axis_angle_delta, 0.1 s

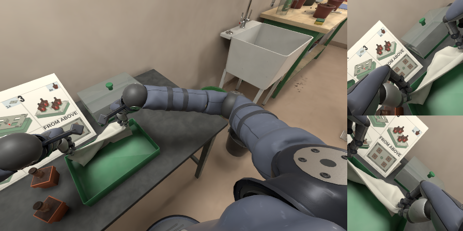R 544 -37 119, 3 3 -100, 93 37 4, 0, tips 14 35 126, 25 49 125, 6 48 125, -10 43 56, -22 42 51. L 502 156 132, 4 -1 -100, -100 -6 -4, 0, tips 13 -36 126, 23 -49 125, 7 -49 126, -10 -43 56, -22 -42 51. Base. Head -29 49. Camera 118 -37 591, 58 -31 -75, -48 -88 0

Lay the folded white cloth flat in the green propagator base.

right position: -2.4 -0.6 -2.3; rotation: -0.44 0.87 0.24 0.2; thumb: 0.2 1.8 -0.5; index: -0.2 -0.5 -0.2; middle: -0.1 -0.6 -0.3; ring: 0.0 0.0 0.0; little: 0.0 0.0 0.0
left position: -2.4 -0.6 -2.5; rotation: 0.34 0.94 0.03 0.2; thumb: 0.3 -1.7 -0.5; index: -0.2 0.7 -0.3; middle: -0.1 0.8 -0.4; ring: 0.0 0.0 0.0; little: 0.0 0.0 0.1
base: 0.0 0.0 0.0
head: 0.2 0.0
